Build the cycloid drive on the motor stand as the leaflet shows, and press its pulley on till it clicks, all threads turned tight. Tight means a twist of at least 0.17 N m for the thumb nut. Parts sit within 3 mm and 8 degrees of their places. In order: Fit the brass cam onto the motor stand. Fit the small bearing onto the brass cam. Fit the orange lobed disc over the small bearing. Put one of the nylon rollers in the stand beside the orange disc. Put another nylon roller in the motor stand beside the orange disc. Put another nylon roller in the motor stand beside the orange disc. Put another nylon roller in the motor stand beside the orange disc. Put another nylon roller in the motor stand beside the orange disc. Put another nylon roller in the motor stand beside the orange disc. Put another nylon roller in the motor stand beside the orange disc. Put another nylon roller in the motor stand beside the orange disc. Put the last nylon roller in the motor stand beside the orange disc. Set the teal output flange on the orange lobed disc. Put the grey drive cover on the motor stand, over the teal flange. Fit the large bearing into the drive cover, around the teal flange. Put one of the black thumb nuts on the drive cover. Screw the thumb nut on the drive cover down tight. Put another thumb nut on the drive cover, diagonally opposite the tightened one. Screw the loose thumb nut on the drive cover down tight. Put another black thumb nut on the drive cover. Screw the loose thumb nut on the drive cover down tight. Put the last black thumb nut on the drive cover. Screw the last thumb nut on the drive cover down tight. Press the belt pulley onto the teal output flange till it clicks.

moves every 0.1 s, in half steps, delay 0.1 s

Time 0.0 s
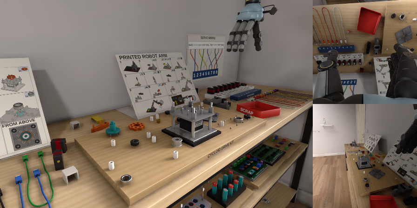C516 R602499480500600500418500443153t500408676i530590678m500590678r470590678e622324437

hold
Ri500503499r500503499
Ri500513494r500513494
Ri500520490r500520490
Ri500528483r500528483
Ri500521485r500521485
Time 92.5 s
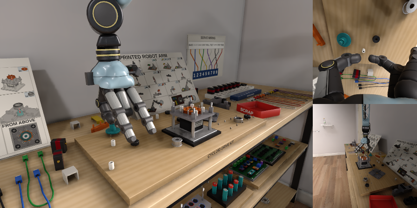C516 R467551376501600500568499427018t500478658i530624657m500519660r470624657e535388391

R498516501
hold
hold
hold
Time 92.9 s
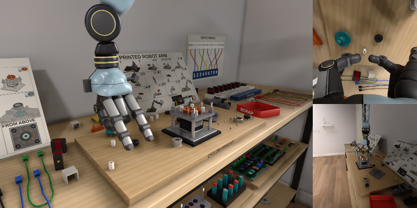C516 R466554375501600500568500427018t500478658i530624657m500519660r470624657e534393390

hold
hold
R499508498
R499518498
R499532498498500501500
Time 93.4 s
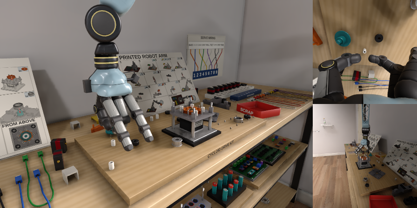C516 R466555375501600500568500427018t500478658i530624657m500519660r470624657e534393389

R499538498
R502536499
R500524500
R502512499
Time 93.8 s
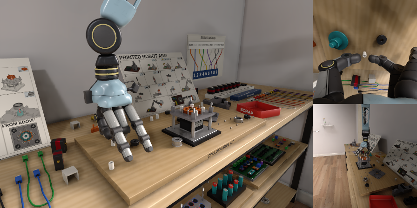C516 R466562375500600499568499427018t500478658i530624657m500519660r470624657e533399389

hold
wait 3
Rt500504500m500497500
R501500502t500506500m500495500
hold
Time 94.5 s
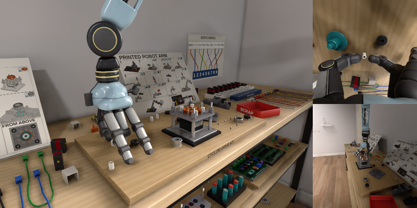C516 R466563375500600499568500427017t500479658i530624657m500519660r470624657e533401389

Rt500504500m500495500
R500498500t500503500m500495500
Rt500504500m500495500
Rt500500498m500498498
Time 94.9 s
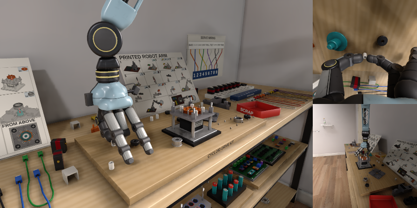C516 R466563375500600499568500427007t500484658i530624657m500514660r470624657e533401389

Rt500501498i500496504m500496497r500497503
Ri500493506r500495504
Rt500504499m500495499r500495504
Rm500495498r500495504
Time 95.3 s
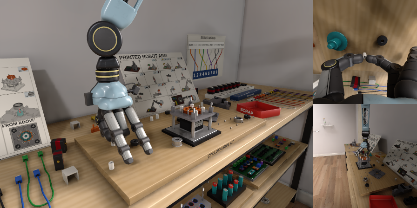C516 R466563375500600499568500427005t500484657i530621660m500512659r470622659e533401389

Rt500505498i500495504m500494498r500492506
Ri500493505m500493497r500492506
R500500500t500505497m500492496r500492505
R500492500t500506497i500495503m500491496r500493504
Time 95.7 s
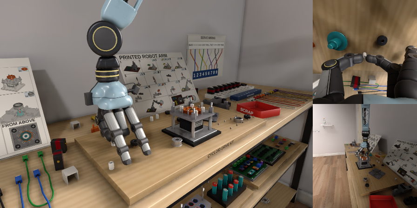C516 R466563375500600499568500427005t500485658i530614666m500512660r470614666e533400389

R503480501i500494504m500491495r500493504
R513462504t500507496i500493504m500490495r500492505
R529454508500504500500t500508496i500493504m500489494r500492504e508438498
R555450514500508500500i500494503r500492504e512424501
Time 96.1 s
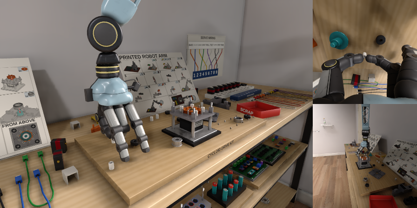C516 R467559375500600500568500427004t500485658i530607670m500512660r470605671e534396390

R581450516500510500500i500493503m500488494r500494503e520412508
R601448524500512500500i500494503r500496502e526406511
R609444527499514498500i500494503
R613444527501516497500
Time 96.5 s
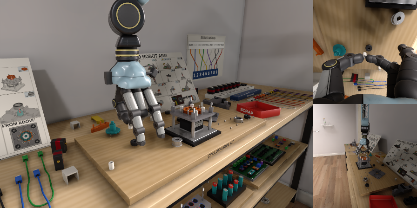C516 R481549379499600500563501423004t500485658i530599674m500512660r470597675e537379390

R614446528501516497500
R616454527499516498500
R619462528498516496500
R620478530498516496500
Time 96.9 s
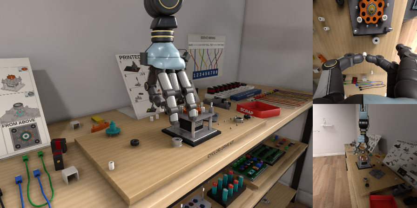C516 R504538384498600500554501416004t500485659i530595676m500512660r470596676e544360390

R611490528501514497500
R593500522501512497500
R571504515499510498500
R542512512
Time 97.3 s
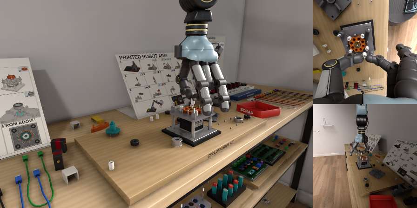C516 R527536389499600500545500411004t500485659i530595676m500512660r470596676e548353389

R522518507
hold
R502506499
R501500502502500499500
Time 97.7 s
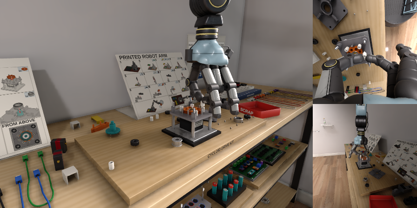C516 R532538391499600499543500410004t500485659i530595676m500512660r470596676e547354390

hold
hold
hold
hold
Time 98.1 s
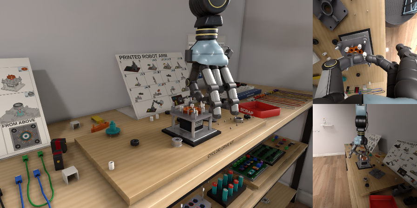C516 R532538391500600500543500410004t500485659i530595676m500512660r470596676e547354389

R499502498
R496504497
R497508499
R498510501
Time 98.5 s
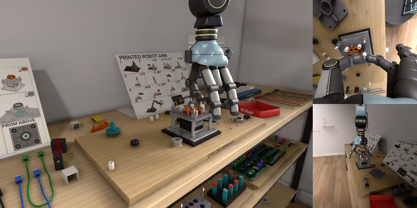C516 R532539391500600500543500410004t500485659i530595676m500512660r470596676e546355388

R501512502
R500512500
hold
hold
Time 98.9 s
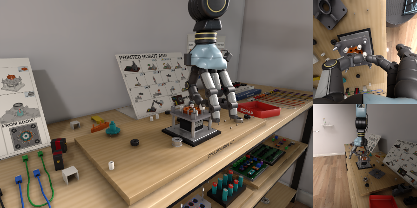C516 R532541391500600500543500410004t500485659i530595676m500512660r470596676e545357388

hold
R500506500
R500514500
R500518500
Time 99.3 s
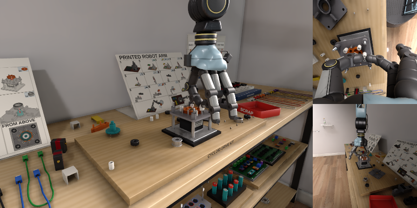C516 R532542391500600500543500410004t500485659i530595676m500512660r470596676e545358388

R500516500
hold
hold
R500500500
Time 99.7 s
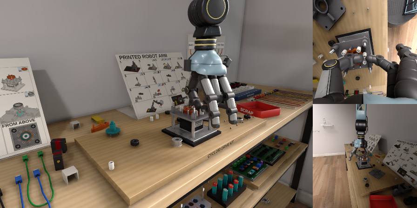C516 R532545391500600500543500410004t500485659i530595676m500512660r470596676e543361388

hold
hold
Rt500504498m500494497
Rt500501500m500499500
Rt500499500m500501500
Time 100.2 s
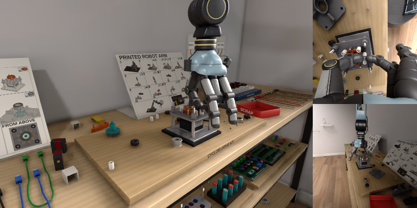C516 R532545391500600500543500410004t500485659i530595676m500512660r470596676e543361388

hold
Rt500498500m500502500
Rt500497500i500507497m500503500r500507497
Rt500495500i500517491m500506500r500516491
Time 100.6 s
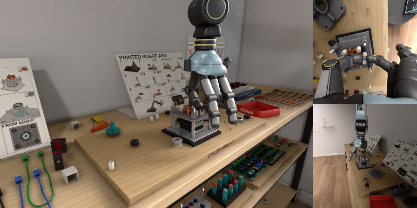C516 R532545391500600500543500410006t500484659i530595676m500513661r470596676e543361388

Rt500496499i500517490r500517490
Ri500515490r500516489
Ri500513490r500513490
Ri500511491r500510492
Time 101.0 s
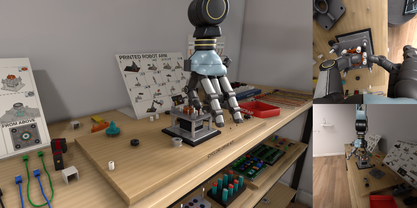C516 R532545391500600500543500410015t500480658i530613667m500518661r470613666e543361388

Ri500508494r500507495
Rr500504497
hold
hold
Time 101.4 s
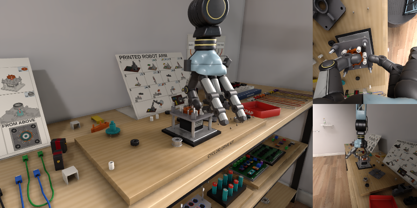C516 R532545391500600500543500410016t500479658i530624657m500519661r470625657e543361388

R500490500t500499500m500501499r500503497
R499476498
R494460497m500501500
R486452490500498500500
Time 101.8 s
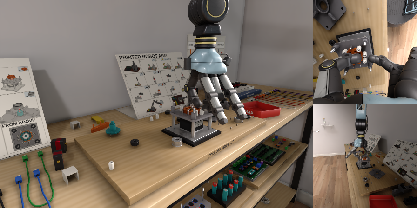C516 R532543391500600500543500410017t500479658i530624657m500519660r470621660e544359388

R468462478500494500500
R449482463500490500500r500504496
R428504448500488500500
R413516437500486500500
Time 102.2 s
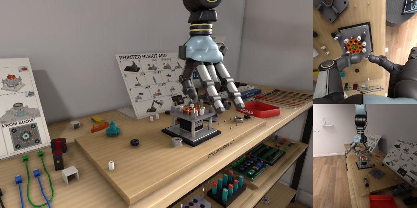C516 R526536386500600500546500411018t500479658i530624657m500520660r470622660e547353387

R406522432500484500500r500503497e471540470
R402524429500482500500e470544468
R402524429500482500500r500503497e470548468
R402524429498482501500e471552470
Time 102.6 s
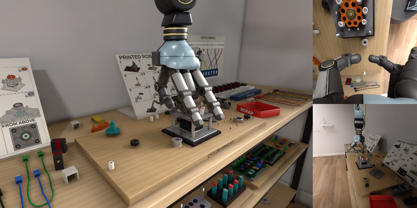C516 R507539373500600500556500417018t500479657i530624657m500520660r470621660e541360381

R403524431499484503500e472556472
R403524431499484503500r500503497e474558471
R407522434501484502500
R414522439501484502500
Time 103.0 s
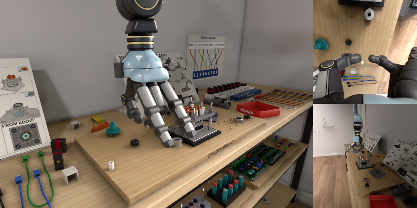C516 R487544359500600500565500424018t500479658i530624657m500520660r470621661e536372376

R434530451501488502500r500503497
R456538467499492503500
R477536483r500503497
R492528493r500503497
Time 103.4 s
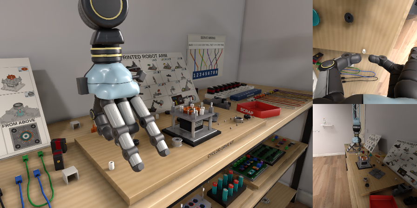C516 R473550349501600500572500430018t500479658i530624657m500520660r470619662e531384371

R499514498r500503497
Rr500503497
hold
R501500502
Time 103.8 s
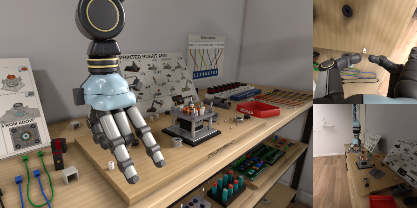C516 R472554348500600500572500431018t500479658i530624657m500520660r470616664e530388370

hold
Rr500506495
hold
hold
R500508500r500505496
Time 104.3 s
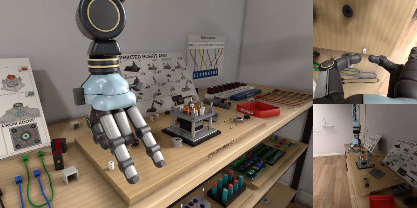C516 R472554348500600500572500431018t500479658i530624657m500520660r470618663e530388370

R500518500r500505496
R501532497r500505496
R499538498r500504496
R500534500
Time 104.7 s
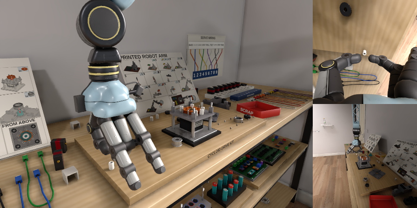C516 R472559347500600500572500431018t500479658i530624657m500520660r470623659e530391370

R501524502r500503497
R500510500500500500500
hold
Rr500504496
